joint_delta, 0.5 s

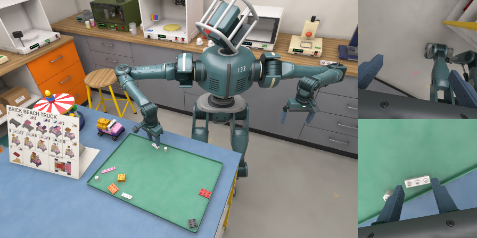R joints 83 90 -95 128 -97 81 76, 313 -369 47, 0 0 -100, -61 -79 0, 46. L joints 134 96 -120 144 -81 102 -130, 249 328 148, 0 1 -100, 0 -100 -1, 110. Torso joints 384. Base. Camera 1116 -137 906, -75 -9 -66, -8 100 -5

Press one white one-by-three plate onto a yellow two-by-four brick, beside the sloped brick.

R470490480486475460502500
